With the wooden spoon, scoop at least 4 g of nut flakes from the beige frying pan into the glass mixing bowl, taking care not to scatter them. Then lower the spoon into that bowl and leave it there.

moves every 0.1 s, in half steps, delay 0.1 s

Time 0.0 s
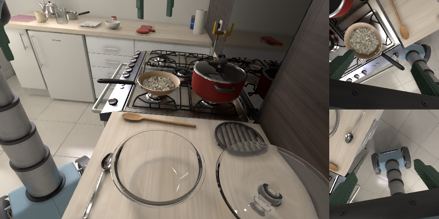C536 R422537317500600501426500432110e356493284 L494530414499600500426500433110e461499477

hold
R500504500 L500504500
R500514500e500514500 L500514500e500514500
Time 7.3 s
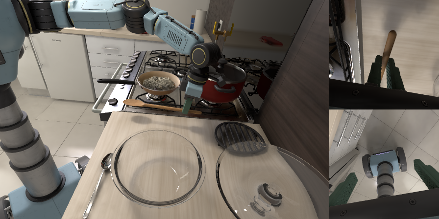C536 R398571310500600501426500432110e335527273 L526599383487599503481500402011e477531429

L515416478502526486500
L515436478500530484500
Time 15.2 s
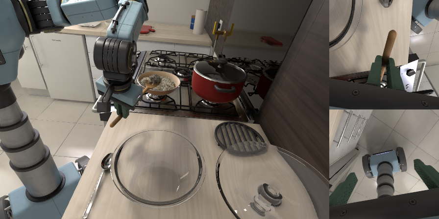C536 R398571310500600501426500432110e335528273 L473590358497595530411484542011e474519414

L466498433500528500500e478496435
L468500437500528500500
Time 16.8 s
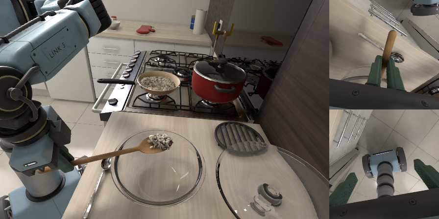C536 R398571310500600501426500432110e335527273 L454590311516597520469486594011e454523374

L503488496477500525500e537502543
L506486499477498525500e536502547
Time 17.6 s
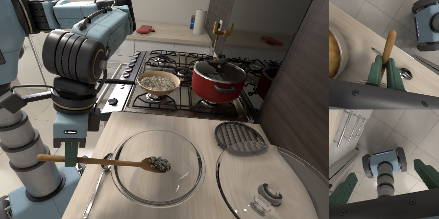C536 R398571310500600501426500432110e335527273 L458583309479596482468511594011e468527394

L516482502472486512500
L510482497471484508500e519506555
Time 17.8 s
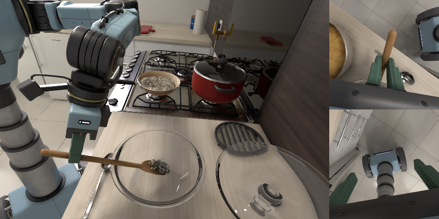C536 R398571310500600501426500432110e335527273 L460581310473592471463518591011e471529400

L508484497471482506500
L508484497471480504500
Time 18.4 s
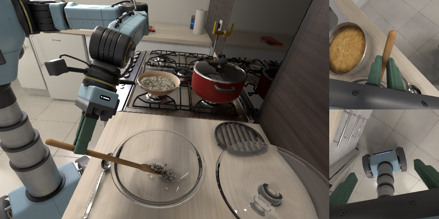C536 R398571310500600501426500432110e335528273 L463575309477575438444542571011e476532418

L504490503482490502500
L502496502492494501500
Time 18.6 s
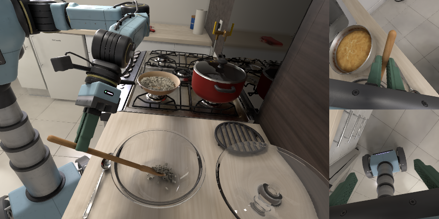C536 R398571310500600501426500432110e335528273 L463574309480568430439548563011e477534423

hold
L500500500
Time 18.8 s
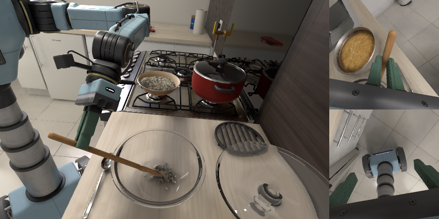C536 R398571310500600501426500432110e335528273 L463573309482565427437550560011e477534424

L500500500500500500500
hold
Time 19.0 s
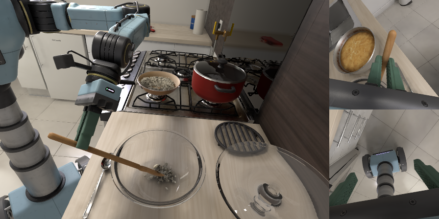C536 R398571310500600501426500432110e335528273 L463573309482565427437550560011e477534424

hold
L496492499503502496500
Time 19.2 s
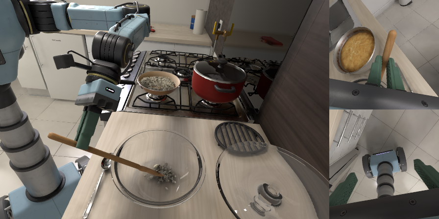C536 R398571310500600501426500432110e335528273 L463573309482565426437550560011e477534424

L492484497507502493500
L487472494512504487500
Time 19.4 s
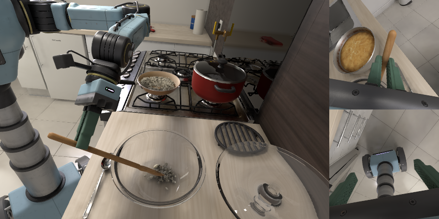C536 R398571310500600501426500432110e335528273 L463573309482566427438550561011e477534424

L480464495516508482500
L478456499521508479500e489444464
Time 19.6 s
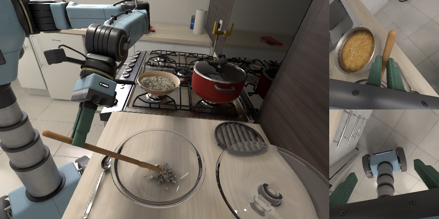C536 R398571310500600501426500432110e335528273 L462571309483569429440550562011e477531422

L481454508523502479500e486440470
L495466526516492486500e490454497
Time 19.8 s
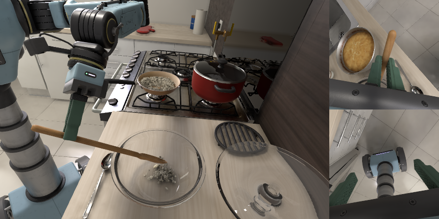C536 R398570310500600501426500432110e335527273 L459565309488576436447549569011e475525418

L508482543511482491500
L523494553506474497500
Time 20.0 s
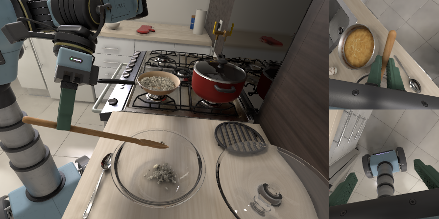C536 R398571310500600501426500432110e335527273 L458561311494581442448548571011e474519417

L527500556502470498500
L529502556502470500500
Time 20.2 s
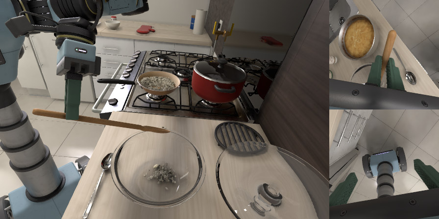C536 R398571310500600501426500432110e335527273 L461560317501582443442547567011e474518421

L533502559502470500500
L538502561502470500500
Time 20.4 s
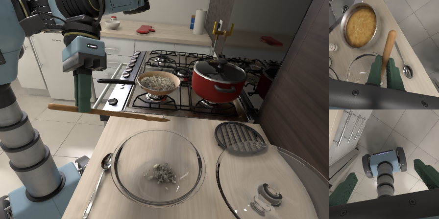C536 R398571310500600501426500432110e335527273 L464560323508583444435546560011e475518427

L540504564502472498500
L542504566502472498500e495502554
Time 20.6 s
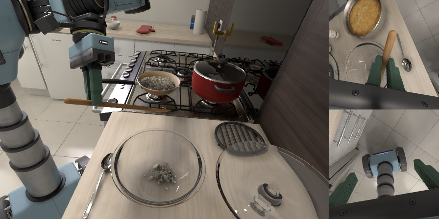C536 R398571310500600501426500432110e335527273 L467561328512583445430546554011e475518433

L544502566502470500500e493502556
L546502568502470500500
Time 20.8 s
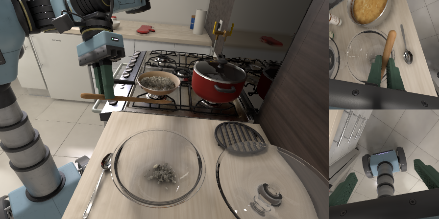C536 R398571310500600501426500432110e335527273 L471561336519583448425546547011e474519439

L547504573502470500500
L551502575502470500500
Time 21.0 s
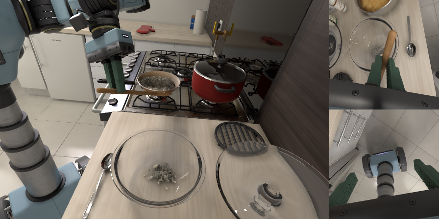C536 R398571310500600501426500432110e335528273 L478561345526584451418546535011e473520446

L552502577502470498500
L552506577502470498500
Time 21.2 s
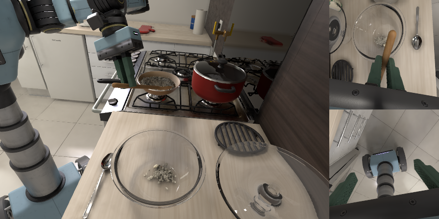C536 R398571310500600501426500432110e335528273 L483562353531584455415545526011e472522452

L554514580503470496500
L552526577503470492500
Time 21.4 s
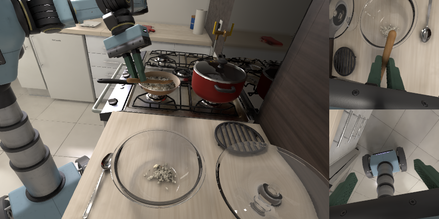C536 R398571310500600501426500432110e335528273 L487562360535584458413546519011e471525458

L549538573502470488500
L544550568502470482500
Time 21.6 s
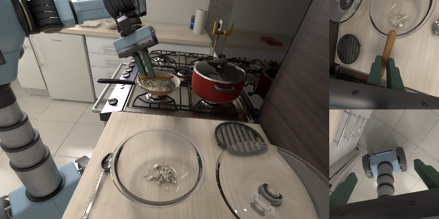C536 R398571310500600501426500432110e335528273 L494564369541583463412547509011e469529464

L540556564503472480500
L542558562501472478500
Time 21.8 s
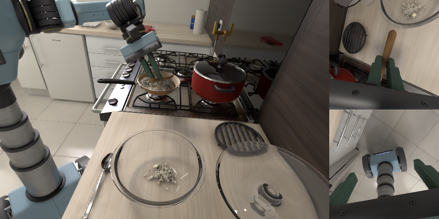C536 R398571310500600501426500432110e335528273 L500570378552580471416554497011e466532469

L540558562503472480500
L531554556502476482500
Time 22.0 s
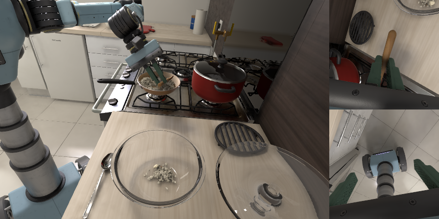C536 R398571310500600501426500432110e335528273 L504577385561576477421560488011e464535473

L520548551502482488500
L501538538
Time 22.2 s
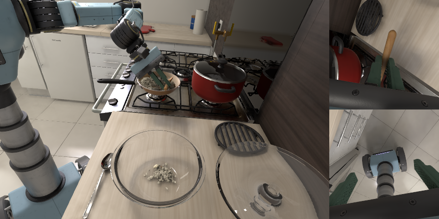C536 R398571310500600501426500432110e335528273 L507581390567573482425564483011e463537475

L483528524501500504500
L474524517503504510500
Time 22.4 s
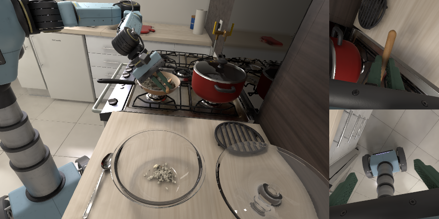C536 R398571310500600501426500432110e335528273 L508587396570570486429567479011e461539477

L472522514504504513500
L472516512504504517500
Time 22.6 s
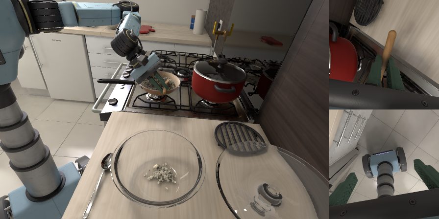C536 R398571310500600501426500432110e335528273 L506590398567573486426565481011e460540479

L471514508504506519500
L469512506503508521500
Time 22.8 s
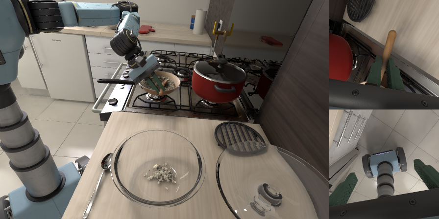C536 R398571310500600501426500432110e335528273 L502592400563577486422561483011e458540481

L467508504501508522500
L469504502499506524500
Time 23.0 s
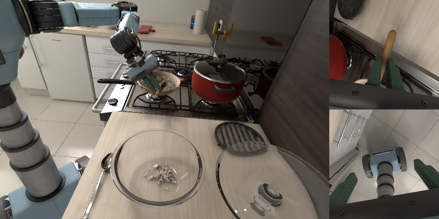C536 R398571310500600501426500432110e335528273 L500593400558580486419557486011e458540482

L470504500499506524500
L472504498499508526500
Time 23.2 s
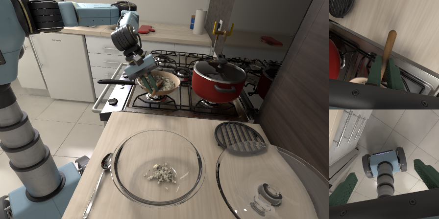C536 R398571310500600501426500432110e335528273 L496594401551585485414550489011e457540483

L474502499499508526500
L476500497499506524500
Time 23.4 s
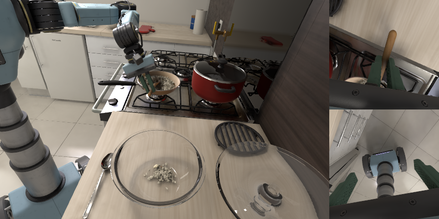C536 R398571310500600501426500432110e335528273 L493594401542589484409542492011e456540483

L482498498501504522500
L488496498503506521500
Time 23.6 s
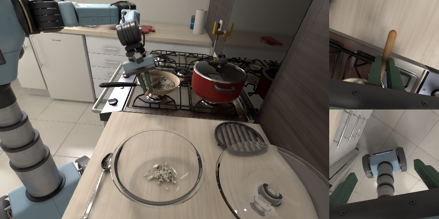C536 R398571310500600501426500432110e335528273 L490594400531593482405531496011e456540483

L492496499504506519500
L494496497506506519500
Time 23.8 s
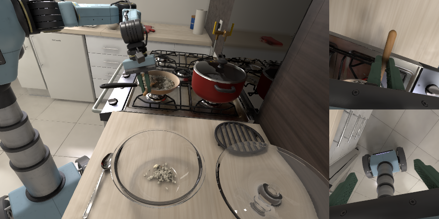C536 R398571310500600501426500432110e335528273 L489594400525595482403525497011e457540482

L494496497506506519500
L492496499506506519500
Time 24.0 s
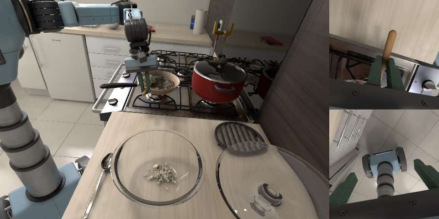C536 R398571310500600501426500432110e335528273 L488593400515597483401516501011e458539481

L492496499508506519500
L499500496514504518500
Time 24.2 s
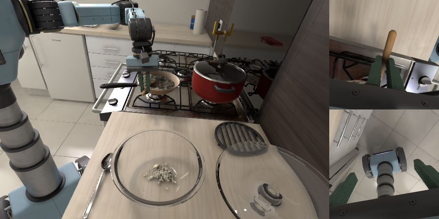C536 R398571310500600501426500432110e335528273 L487593400508599485400508504011e460538479

L505504491520504517500e533478452
Re498496500 L509510491526502514500e536472442
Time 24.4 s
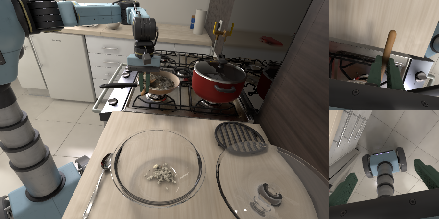C536 R398570310500600501426500432110e335528273 L487593399500599489400501506011e462537476

L509512493529502510500e535474436
L511512495531502508500
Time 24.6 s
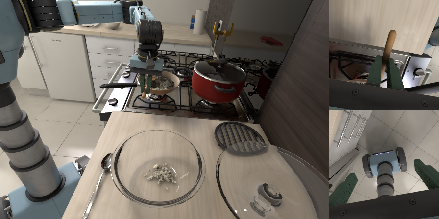C536 R398570310500600501426500432110e335527273 L487593398495600496400496507011e466534469

L510514497531500510500
L508512501525500509500
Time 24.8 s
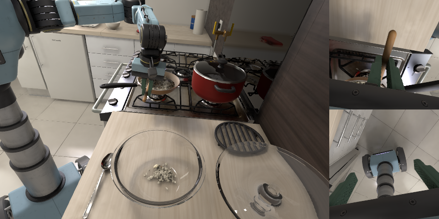C536 R398571310500600501426500432110e334527273 L489595398491599511401490506011e470532462

L504510503519502507500
hold
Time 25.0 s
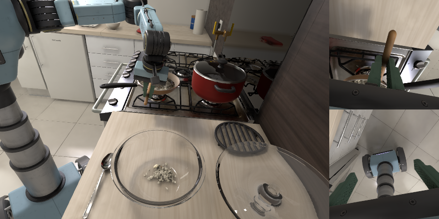C536 R398571310500600501426500432110e335527273 L490596398487597521401486505011e472531456

hold
hold
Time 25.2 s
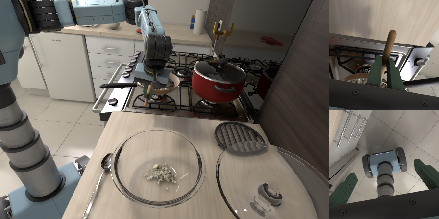C536 R398571310500600501426500432110e335527273 L490597398486596525401484505011e473531453

hold
L502500500502500500500
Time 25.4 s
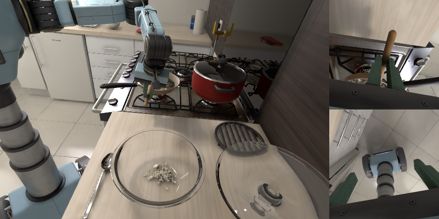C536 R398571310500600501426500432110e334527273 L490597398486596525401484505011e473531454

hold
L500500500
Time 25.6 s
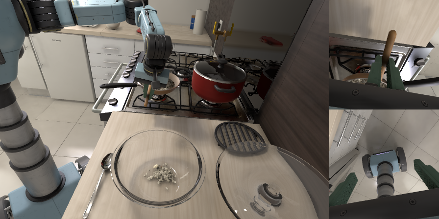C536 R398571310500600501426500432110e334527273 L490597398486596526401484505011e473531453

hold
hold
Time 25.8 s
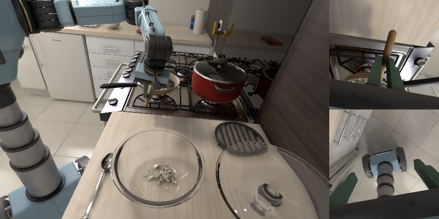C536 R398571310500600501426500432110e335527273 L490597398486596526401484505011e473531453

hold
hold
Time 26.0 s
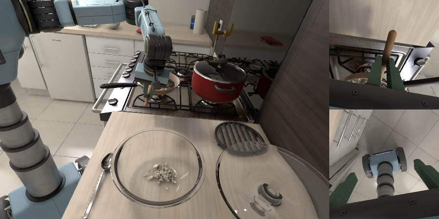C536 R398571310500600501426500432110e335527273 L490597398486596526401484505011e473531453

L495496491500502500500
L491494479500506500500
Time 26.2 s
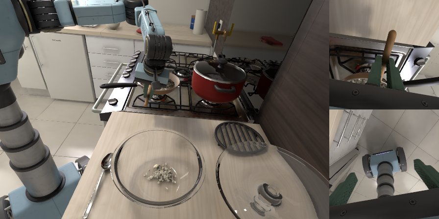C536 R398571310500600501426500432110e335527273 L490597398486596526401484505011e473531453

L485490464500510500500
L478488451500514500500
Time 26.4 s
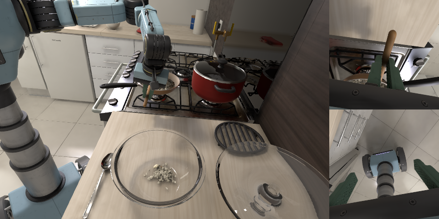C536 R398571310500600501426500432110e335527273 L489596396487596526401484507011e474530452

L473486442500518500500
L470484436500518500500e508478442
